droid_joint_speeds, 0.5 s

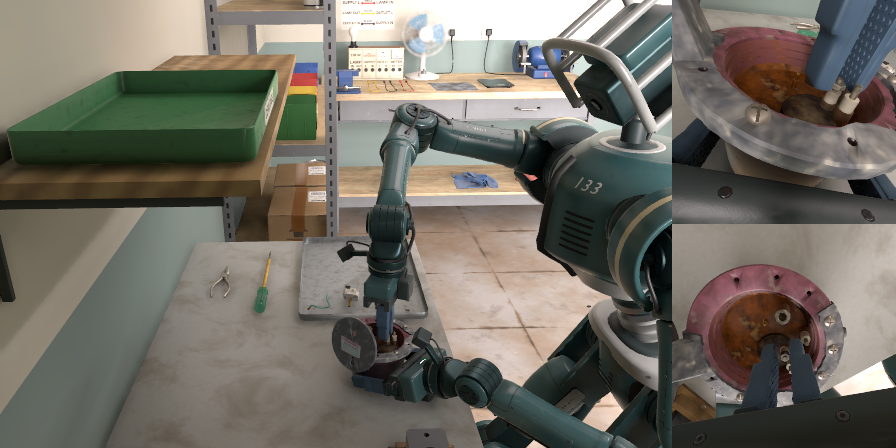R joints 104 7 -111 90 -75 71 102, 436 24 94, 0 0 -100, -42 -91 0, 13. L joints 1 26 -33 116 -151 28 -5, 450 35 24, 70 -65 -29, -68 -74 2, 99. Torso joints 351. Base. Camera 568 956 703, -5 -92 -39, -100 5 -1

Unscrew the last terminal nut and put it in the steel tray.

[-0.01, 0.01, 0.01, 0.00, -0.01, 0.01, -0.11, 0.94, 0.00, 0.00, 0.00, 0.00, 0.00, 0.00, 0.00, 0.19, 0.000, 0.000, 0.000, 0.000]
